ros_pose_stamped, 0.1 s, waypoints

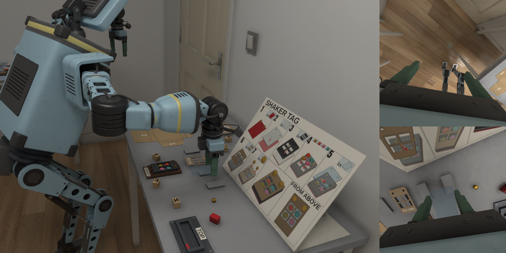R 237 -685 63, 2 -2 -100, -52 -85 0, 56. L 467 243 256, 0 0 -100, 0 -100 0, 110. Base. Camera -419 -1244 622, 63 64 -43, 72 -69 4
right_pose: {position: {x: 0.2369, y: -0.6849, z: 0.0635}, orientation: {x: 0.963, y: -0.269, z: 0.014, w: 0.006}}
right_gripper: {position: 0.0556}
left_pose: {position: {x: 0.4672, y: 0.2426, z: 0.2559}, orientation: {x: -1.000, y: -0.001, z: 0.000, w: 0.000}}
left_gripper: {position: 0.1100}
base: {forward: 0.0000, left: 0.0000, turn_left: 0.000}

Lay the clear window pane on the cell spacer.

right_pose: {position: {x: 0.2213, y: -0.6390, z: 0.0645}, orientation: {x: 0.968, y: -0.250, z: 0.009, w: 0.005}}
right_gripper: {position: 0.0527}
left_pose: {position: {x: 0.4674, y: 0.2426, z: 0.2557}, orientation: {x: -1.000, y: -0.001, z: 0.000, w: 0.000}}
base: {forward: 0.0001, left: 0.0003, turn_left: 0.000}
